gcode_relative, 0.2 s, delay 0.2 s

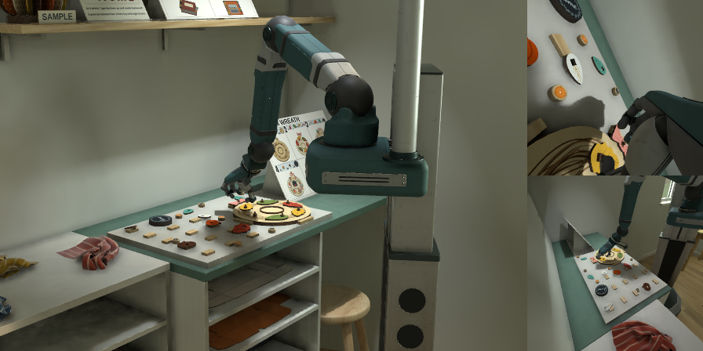R 391 -450 60, -13 -35 -93, 88 -47 5, 28, tips 16 17 107, 16 76 107, 6 43 74. Base. Camera 65 1711 676, 11 -97 -24, -99 -12 0

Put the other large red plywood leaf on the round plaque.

G91 G1 X-9.7 Y47.3 Z2.1 A-1.6 B-2.5 C1.7 S27.8
